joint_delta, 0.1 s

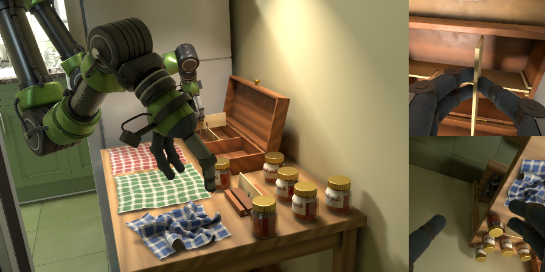R joints 59 15 114 9 -87 -167, 385 -622 243, 23 12 -97, -45 89 0, 72, tips 0 -45 145, 12 44 147, -12 44 147. L joints -9 16 88 -34 -100 -85, 589 181 96, 14 -13 -98, 1 99 -13, 0, tips 0 7 144, 12 -8 146, -12 -7 146. Torso joints 686. Base. Camera 267 -1223 522, 22 92 -33, 96 -26 -7

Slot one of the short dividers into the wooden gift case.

R500500500500500500499t500500500i500501500m500501500 L500499493501507505500t500476486i500521489m500523486 B500500500
